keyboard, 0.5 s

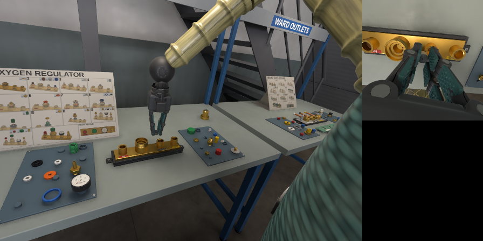R -53 337 573, -1 100 -1, 96 1 26, 16. Camera 1334, 6 45 89, 99 -14 0

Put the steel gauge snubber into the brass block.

> d16 f19 w3 x7
